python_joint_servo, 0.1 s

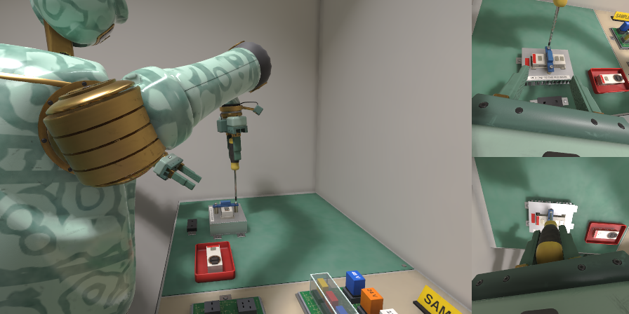R joints 120 -9 -108 58 -96 100 49, 537 73 226, 5 -2 -100, -29 -96 0, 29. L joints 52 73 -62 138 58 -39 -145, 441 164 142, 55 -62 -56, -75 -67 0, 70. Torso joints 281. Base. Camera -21 -577 388, 64 74 -19, 75 -66 -3
right.servo_j([2.090, -0.153, -1.887, 1.018, -1.670, 1.746, 0.847])
right.gripper.move(0.029)
left.servo_j([0.915, 1.283, -1.084, 2.412, 1.012, -0.685, -2.524])
left.gripper.move(0.070)
torso.move(0.281)
base.move(0.000, 0.000, 0.000)

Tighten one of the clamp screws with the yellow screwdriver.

right.servo_j([2.087, -0.126, -1.877, 1.052, -1.653, 1.709, 0.370])
right.gripper.move(0.000)
